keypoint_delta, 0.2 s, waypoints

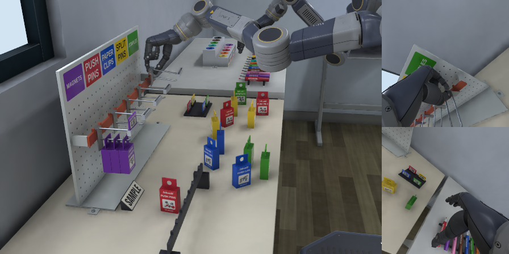R 237 406 1642, 0 100 0, -98 0 22, 96, tips 15 -12 123, 21 106 124, 4 106 125, -13 107 122, -28 104 102. L -132 375 1315, -31 92 -24, 94 26 -21, 0, tips 17 -36 124, 16 -58 125, 6 -45 63, -10 -43 56, -22 -42 51. Base. Camera 1388, -1 40 92, 100 3 0

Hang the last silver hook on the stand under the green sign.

R500500500 L495501503499499496508502493t502484494i502514495m500501500r500500500l501501500 B500500500
